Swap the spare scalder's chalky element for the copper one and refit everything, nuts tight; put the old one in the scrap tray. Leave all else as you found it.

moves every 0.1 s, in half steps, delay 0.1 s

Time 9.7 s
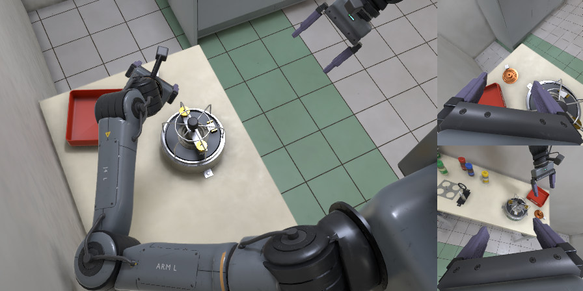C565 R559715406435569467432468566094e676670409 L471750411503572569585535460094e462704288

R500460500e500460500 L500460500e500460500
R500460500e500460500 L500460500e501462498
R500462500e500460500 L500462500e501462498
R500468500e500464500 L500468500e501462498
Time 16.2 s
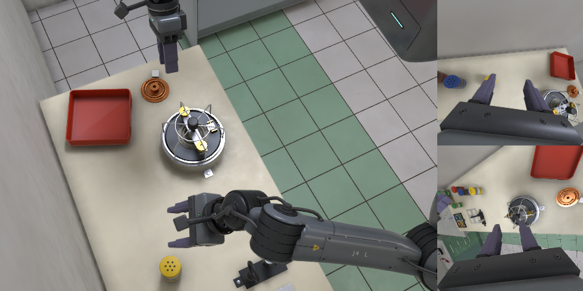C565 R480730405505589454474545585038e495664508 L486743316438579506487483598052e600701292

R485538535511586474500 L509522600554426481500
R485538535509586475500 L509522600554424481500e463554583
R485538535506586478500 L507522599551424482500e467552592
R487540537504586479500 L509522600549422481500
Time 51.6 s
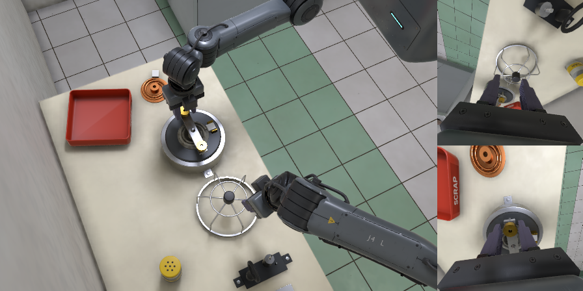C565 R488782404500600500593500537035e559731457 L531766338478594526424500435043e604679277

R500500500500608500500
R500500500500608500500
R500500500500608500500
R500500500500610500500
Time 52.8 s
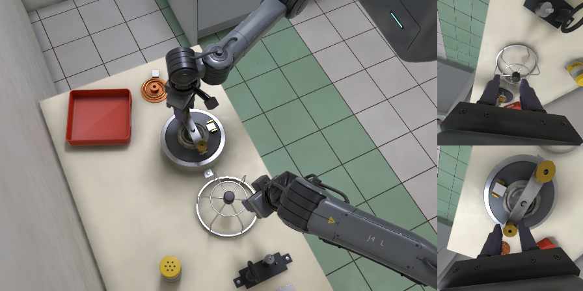C565 R488782403500600499446499416035e552730461 L531766338478594526424500435043e604679277

R502498501501610498500
R500498500500610500500
R500502500500608500500e484494495
R500500500500608500500e497498498
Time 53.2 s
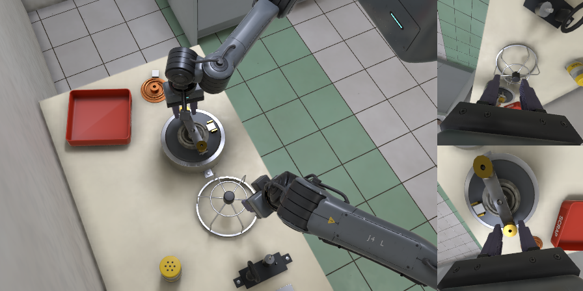C565 R488782404500600500401500484035e546729460 L531766338478594526424500435043e603679277

R500500500500608500500e500498500
R500500500500600500500e498498499
R500500500500562500500
hold
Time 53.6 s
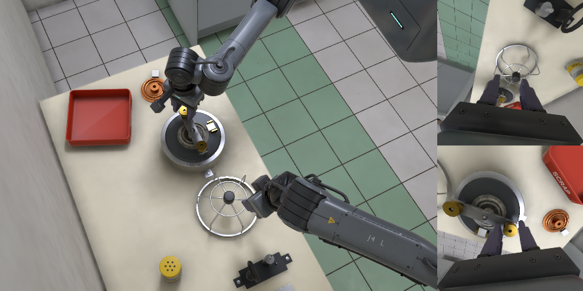C565 R488782403500600500420500560035e545728460 L531766338478594526424500435043e604679277

hold
R500500500500500500465
hold
hold
hold
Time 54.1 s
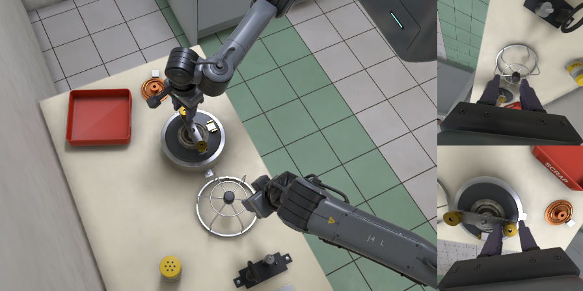C565 R488782404500600500426500567035e545728460 L531766338478594526424500435043e603679277

hold
hold
R500500500500492500500
R500500500500454500500
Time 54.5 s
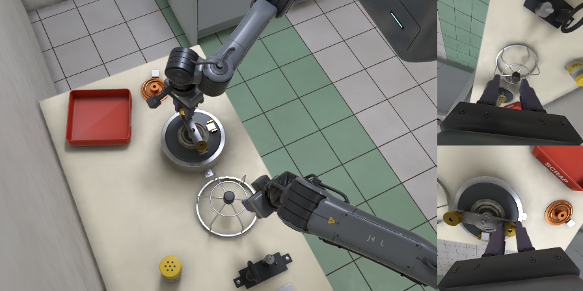C565 R488782404500600500426500567025e545728460 L531766338478594526424500435043e603679277

R500500500500412500500
R500500500500394500500
R500500500500392500500
R500500500500392500500
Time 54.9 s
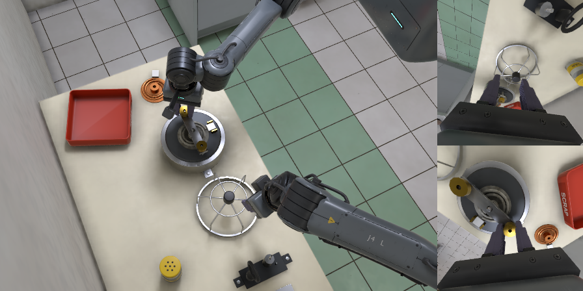C565 R488782404500600500400500507025e549729461 L531766338478594526424500435043e603679277

R500500500500392500500
R500500500500392500500
R500500500500392500500
R500500500500392500500
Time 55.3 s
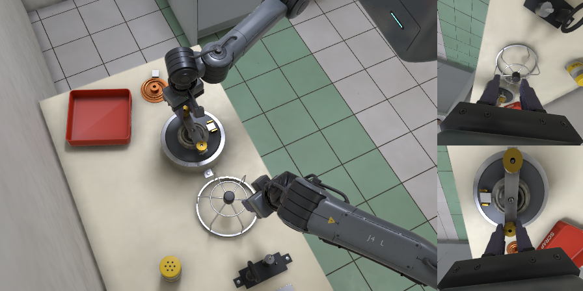C565 R488782404500600500428500431025e554730461 L531766338478594526424500435043e603679277

R500500500500392500500
R500500500500392500500
R500500500500390500500
R500500500500390500500
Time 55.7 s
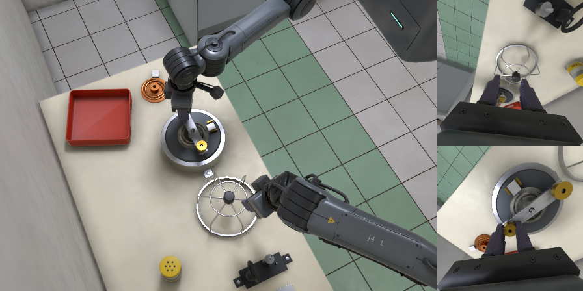C565 R488782404500600500503500400025e557731461 L531766338478594526424500435043e603679277

R500500500500392500500
R500500500500392500500
R500500500500392500500
R500500500500392500500
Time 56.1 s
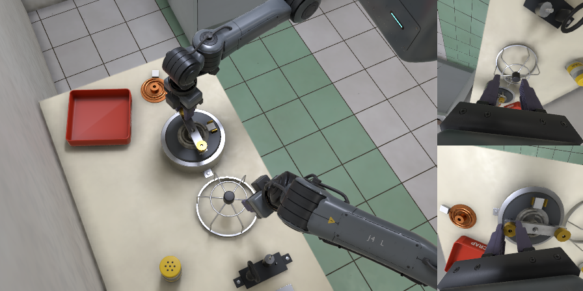C565 R488782404500600500576500435025e559731459 L531766338478594526424500435043e603679277

R500500500500392500500
R500500500500392500500
R500500500500392500500
R500500500500390500500
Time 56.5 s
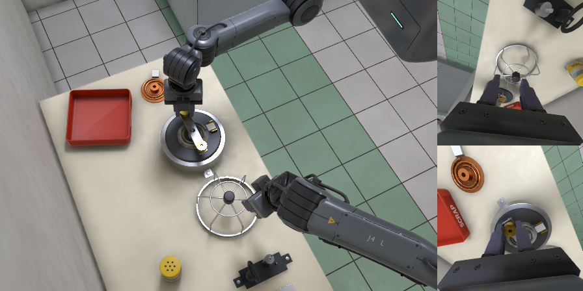C565 R488782404500600500599500513025e559731456 L531766338478594526424500435043e603679277

R500500500500392500500
R500500500500392500500
R500500500500392500500
R500498500500392500500
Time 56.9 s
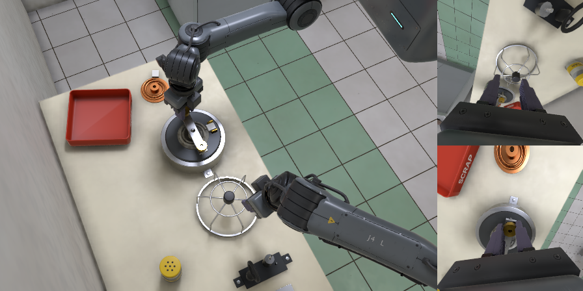C565 R488782404500600500556500583025e558730452 L531766338478594526424500435043e603679277

R500498500500392500500
R500498500500390500500
R498496499501392498500e497496486
R498496499501392498500e503500495
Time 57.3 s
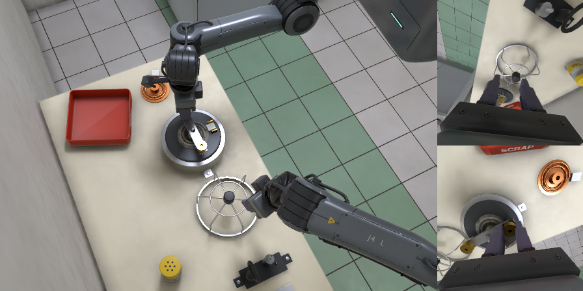C565 R488782404500600500476500597025e556729447 L531766338478594526424500435043e603679277

R500496500500398500500e502500497
R500498500499438502500
R500500500500480500500
hold
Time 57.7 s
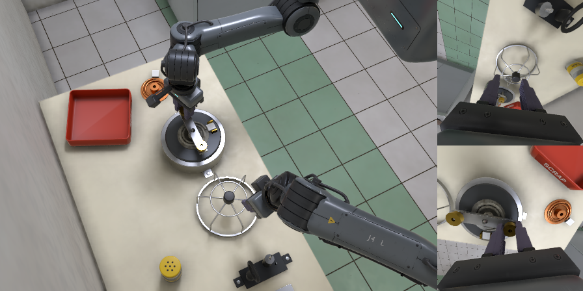C565 R488781403500600500426500568025e556728446 L531766338478594526424500435043e604679277

hold
R500494500
R501486503500504500500e514502497
R501476514500530500500e527504505
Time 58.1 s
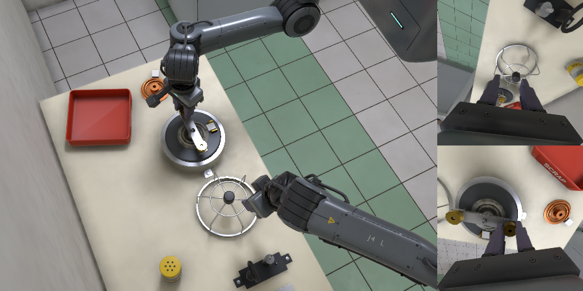C565 R487780404500600500426500568025e556728445 L531766338478594526424500435043e604679277

R502470532500558500500e536508518
R500476557500574500500e539510531
R500490575500584500500
R500498587500588500500
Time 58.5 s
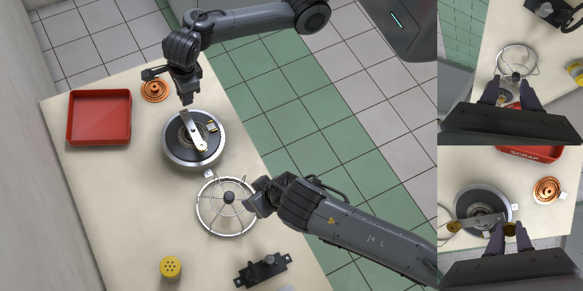C565 R488775413501600500464500593025e564730449 L531766338478594526424500435043e604679277

R499500589502586501500
R500502587502586501500
R501508583502588501500
R501526564500588500500
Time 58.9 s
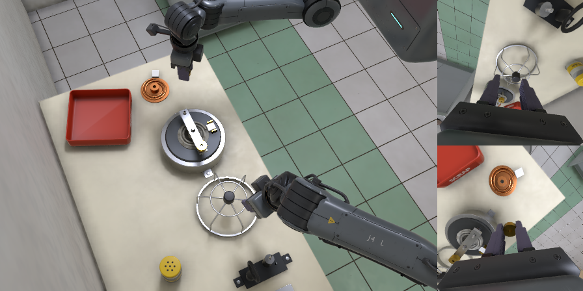C565 R488775432500600500531500595025e571731456 L531766338478594526424500435043e604679277

R500546542500586500500
R500566523500586500500 L500500500
R499580509502586501500
R500586500500586500500
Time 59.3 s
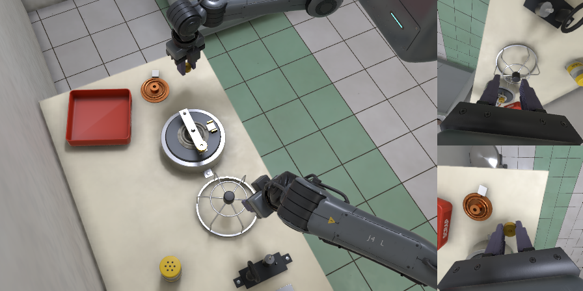C565 R488787441500600500584500555025e574731464 L531766338478594526424500435043e604679277

R501582498500580500500
R501564498500556500500
R500542500501530503500
R500520500
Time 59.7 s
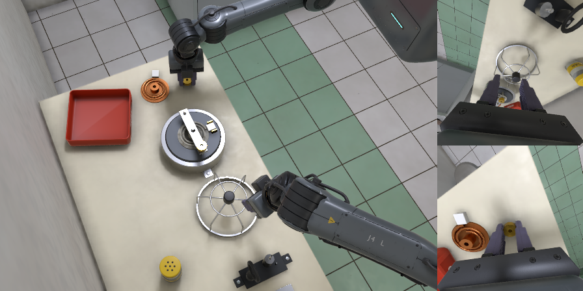C565 R488803441500600500600500507025e572732469 L531766338478594526424500435043e604679277

R502506501500502500500
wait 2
R500502500500500500510
R500500500500500500514
hold
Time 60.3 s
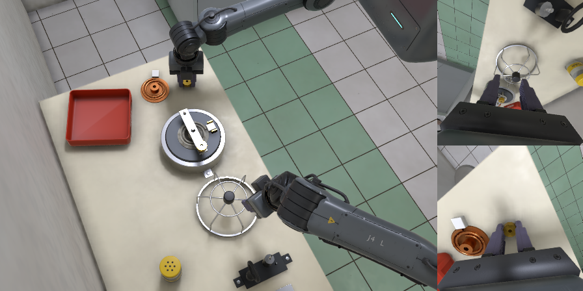C565 R488805441500600500600500504025e572732470 L531766338478594526424500435043e603679277

R503500499500498500500
hold
hold
hold
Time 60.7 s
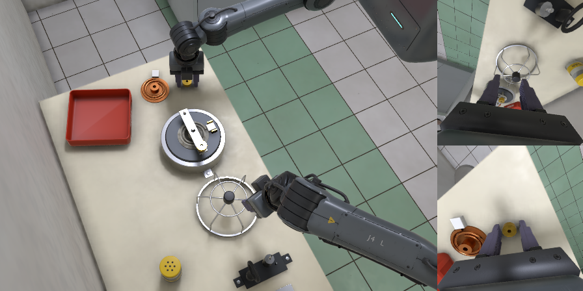C565 R488805441500600500600500504039e572732470 L531766338478594526424500435043e603679277

Re493500507
R498500499
Re486500510
Re483500513
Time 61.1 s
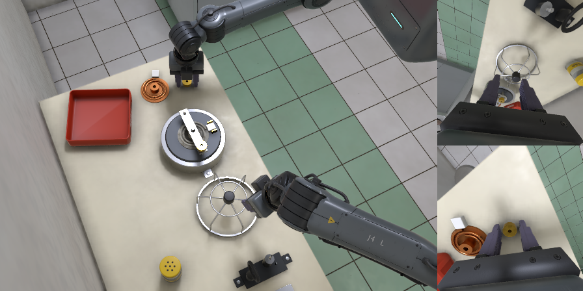C565 R488805440500600500600500504039e571732471 L531766338478594526424500435043e604679277

Re480500513
Re479498511
Re478498512
Re475498513
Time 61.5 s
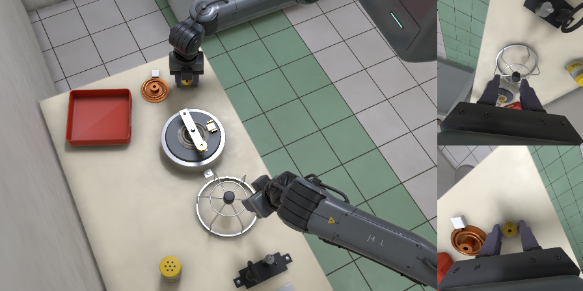C565 R488805440500600500600500505039e567731474 L531766338478594526424500435043e604679277

Re474498515
Re472496515
Re467494519
Re465492523
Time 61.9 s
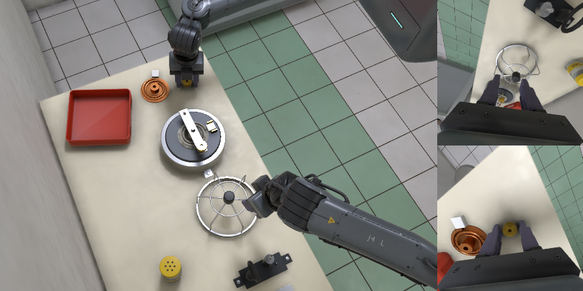C565 R488805440500600500600500505039e561731478 L531766338478594526424500435043e604679277

Re463490526
Re461488530
Re457486532
Re455482535
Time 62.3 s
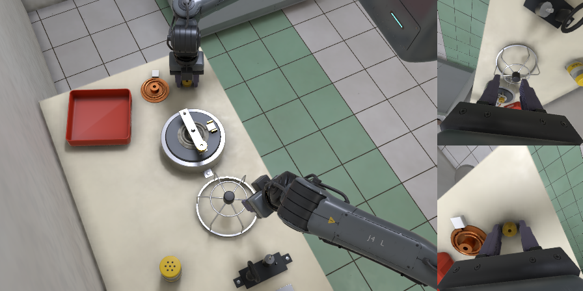C565 R488805440499600500600501505039e553728485 L531766338478594526424500435043e604679277

Re452478536
Re452476536
Re451474533
Re450470532
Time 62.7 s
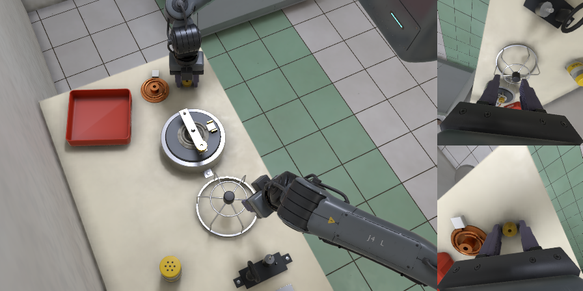C565 R488805441499600501600500505039e543724493 L531766338478594526424500435043e604679277

Re449468530
Re451466526
Re451464522
R500498500e453464518
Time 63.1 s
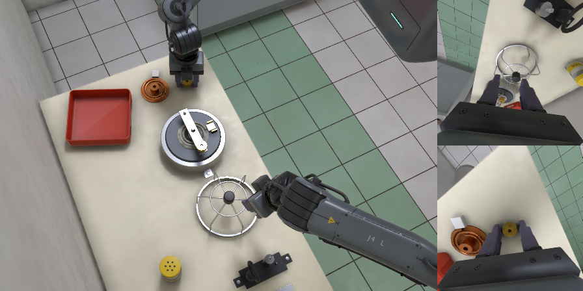C565 R488805441500600501600500504039e532717499 L531766338478594526424500435043e604679277

R500488500e463470515
R500474500e479480511
R500456500498510499500
R500442500498524499500e486486510
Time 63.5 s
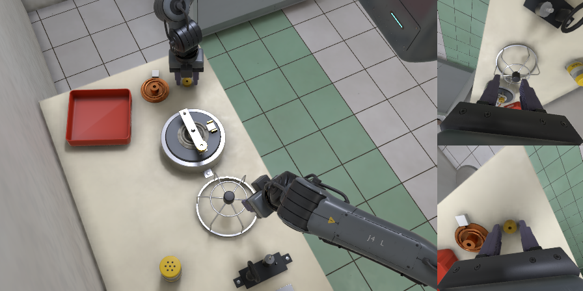C565 R488800441500600500600500503039e524710502 L531766338478594526424500435043e603679277

R500424500500536500500e470472514
R499410497500544500500e451452514
R502410478501552498500e425428503
R507420458501556498500e412418483
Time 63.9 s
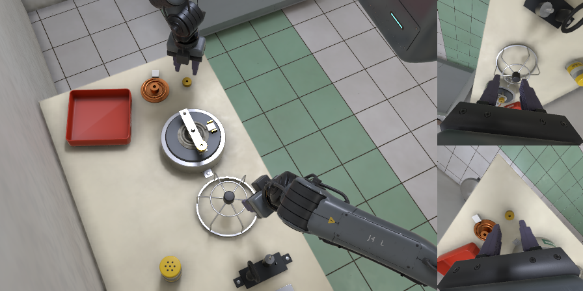C565 R488783440499600500597501474039e518704506 L531766338478594526424500435043e604679277

R512450435501556498500e424442455
R516480416501552498500e442474427
R519496401499550497500e451488411
R518498398498548499500e457486405
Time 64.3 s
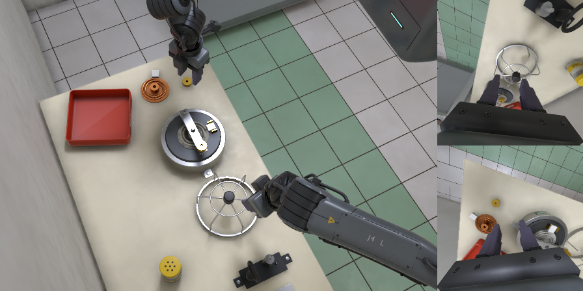C565 R491774424500600500578500438039e502692497 L531766338478594526424500435043e603679277

R519500401500546500500e464482402
R519500401500546500500e469476398
R519500401500548500500e474472397
R518500403500548500500e481470397
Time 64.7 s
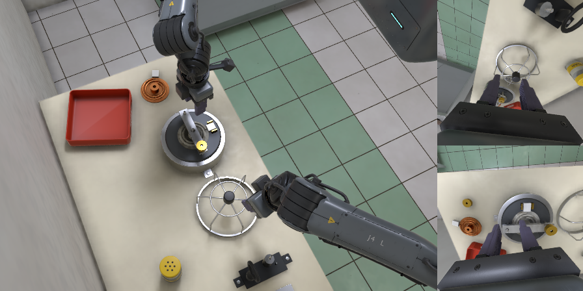C565 R495774402500600500551500414039e493688475 L531766338478594526424500435043e603679277

R518502403500548500500e495478398
R516508409500548500500e512498409
R513522433500542500500
R510536461500532500500
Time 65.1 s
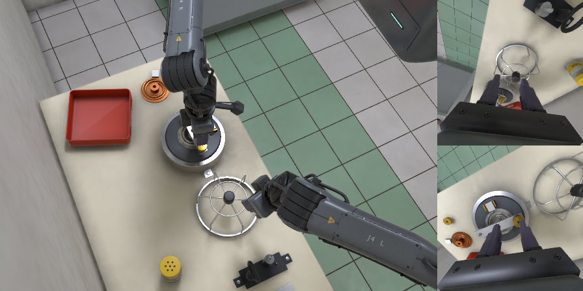C565 R499776381500600500517500401039e492684452 L531766338478594526424500435043e603679277

R505538484497518501500
R500532496497506501461
R499518502
R500506500
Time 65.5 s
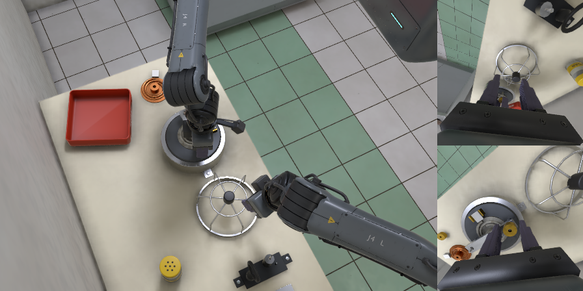C565 R500783378500600500505500400039e496689447 L531766338478594526424500435043e603679277

R500500500
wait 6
R501498498
hold
hold
R501498498500454500500
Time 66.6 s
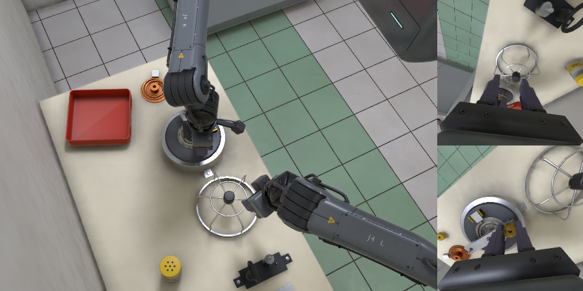C565 R500783378500600500505500400025e496689447 L531766338478594526424500435043e603679277

R501498498500406500500
R501498498500390500500
R501498498500392500500
R501498498500392500500
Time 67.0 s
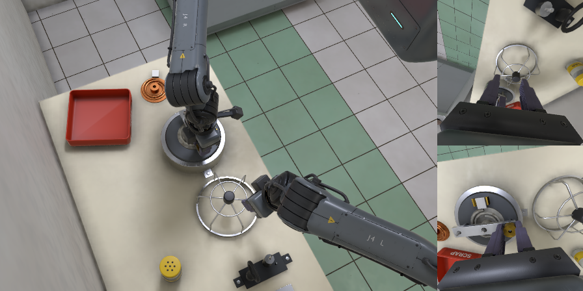C565 R500783378500600500558500418025e495686445 L531766338478594526424500435043e603679277

R501498498500392500500e489466484
R501498498500390500500
R501498498500390500500
R501498498500392500500e493466481
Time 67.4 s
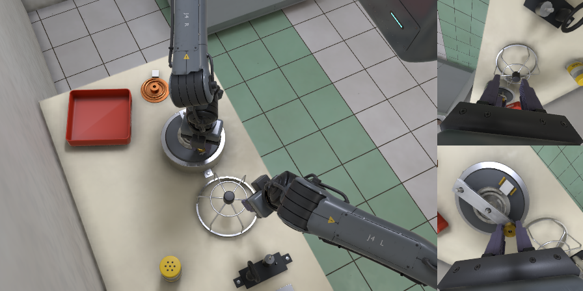C565 R500783378500600500599500488025e492679442 L531766338478594526424500435043e603679277

R501498498500392500500
R501498498500390500500
R501498498500390500500e497462475
R501498498500392500500
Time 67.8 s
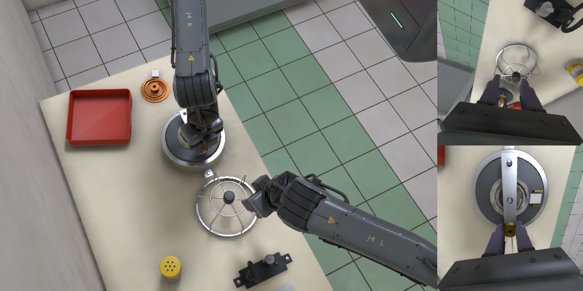C565 R500783378500600500575500566025e491672438 L531766338478594526424500435043e603679277

R501498498500392500500
R501498498500390500500e501486491
R501498498500390500500e500498500
R501498498500392500500e500502504
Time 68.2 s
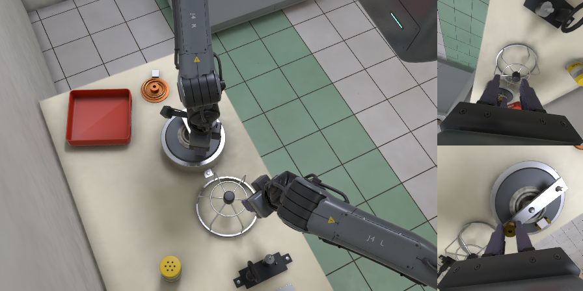C565 R500783378500600500501500600025e491666434 L531766338478594526424500435043e604679277

R501498498500392500500e500498500
R501498498500392500500e500496496
R501498498500390500500e500498500
R501498498500390500500e500500500
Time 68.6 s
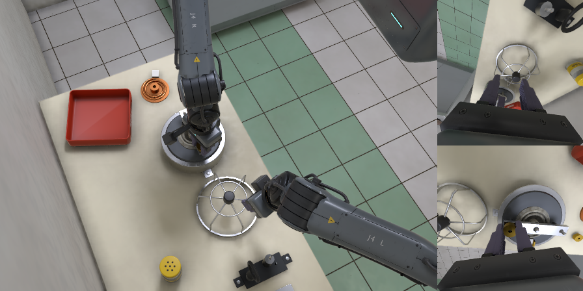C565 R500783378500600500427500568025e491666434 L531766338478594526424500435043e603679277

R501498498500390500500e500502500
R501498498500392500500e500498500
R501498498500392500500e500496496
R501498498500390500500e499496502
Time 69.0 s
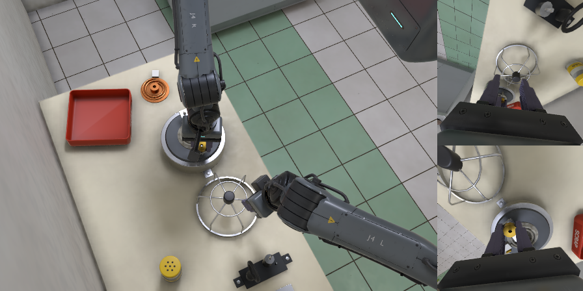C565 R500783378500600500400500491025e491666434 L531766338478594526424500435043e603679277

R501498498500390500500e500500500
R501498498500390500500e500492496
R501498498500392500500
R501498498500392500500
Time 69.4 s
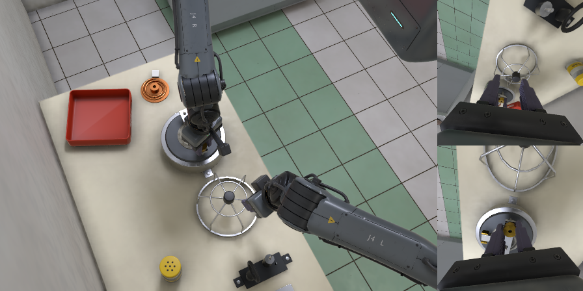C565 R500783378500600500440500420025e491665433 L531766338478594526424500435043e603679277

R501498498500398500510
R501498498500438500500
R501498498500478500500
hold
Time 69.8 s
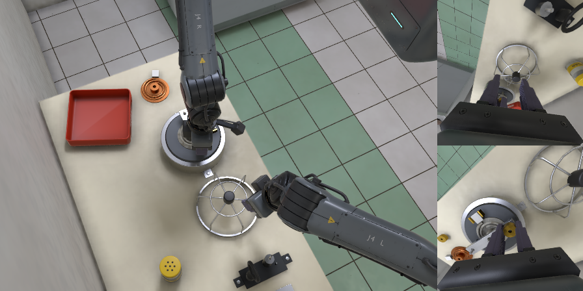C565 R500783378500600500504500400031e492659429 L531766338478594526424500435043e603679277

hold
hold
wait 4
R499502502
hold
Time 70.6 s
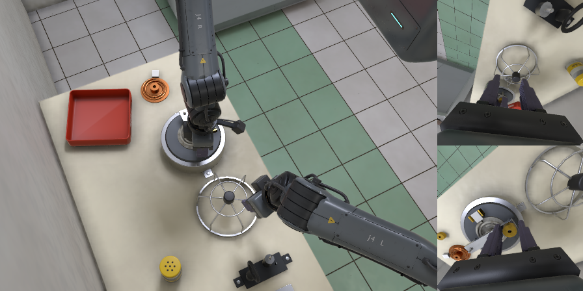C565 R500783378500600500506500400035e492658428 L531766338478594526424500435043e603679277

R500500500
hold
R500500500500508500500
R500500500500546500500
R500500500500588500500
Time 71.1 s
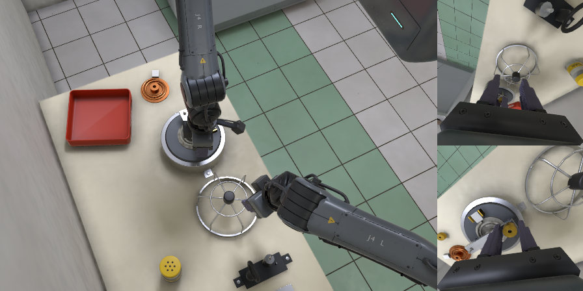C565 R500783378500600500503500400035e492659429 L531766338478594526424500435043e603679277

R500500500500606500500
R500500500500610500500
R500500500500610500500
R500500500500608500500
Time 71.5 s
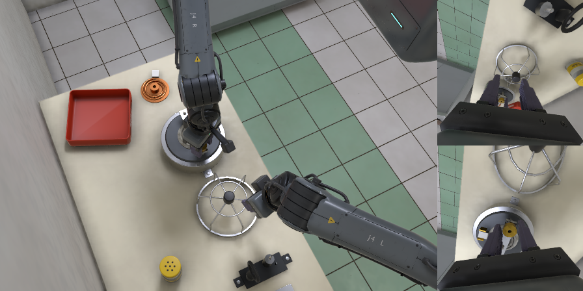C565 R500783378500600500435500424035e491666434 L531766338478594526424500435043e603679277

R499500502500608500500
R500500500500608500500
R500502500500608500500
R500502500500610500500
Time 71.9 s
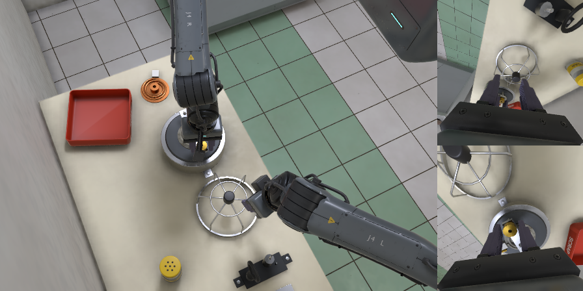C565 R499783378500600500400500498035e491674440 L531766338478594526424500435043e603679277

R499500502500610500500
R500500500500608500500
R501500498500608500500
R500500500500608500500
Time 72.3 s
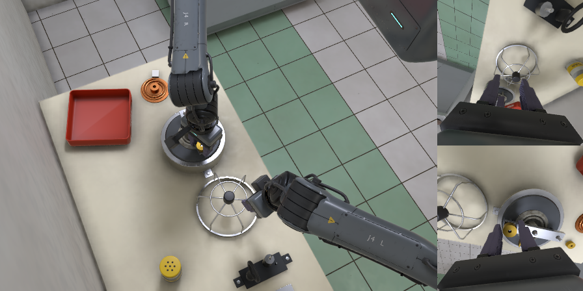C565 R499783378500600500431500573035e493681444 L531766338478594526424500435043e603679277

R500500500500608500500
R500500500500610500500
R500500500500610500500
R500500500500608500500e506512501
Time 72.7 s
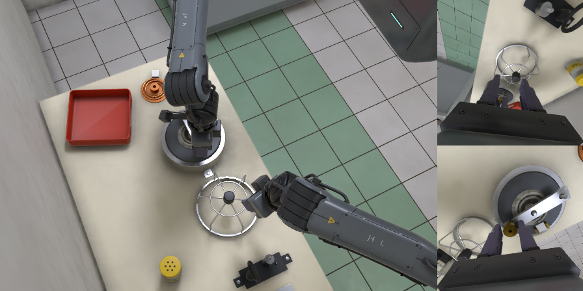C565 R500783378500600500508500600035e496688447 L531766338478594526424500435043e603679277

R500500500500608500500e501502498
R500500500500610500500e498496496
R502502501500610500500e501500498
R501500498500608500500e501502498
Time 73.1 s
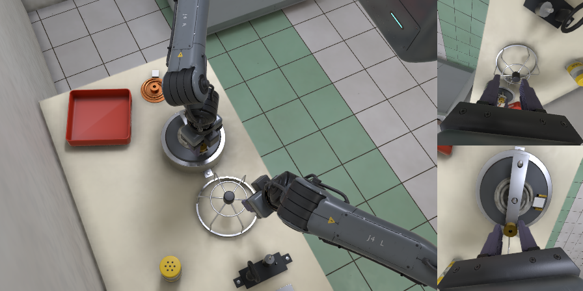C565 R499783378500600500580500561035e496689447 L531766338478594526424500435043e603679277

R501500498500608500500e499500497
R500500500500610500500e501502498
R500498500500610500500e500498500
R500500500500610500500e500500500
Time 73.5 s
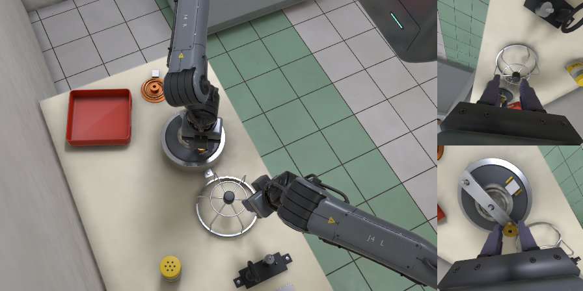C565 R500783378500600500598500481035e496690447 L531766338478594526424500435043e604679277

R500500500500608500500e500500500
R502500501498608499500
R500500500498608499500
R499502502501602498500e513520506
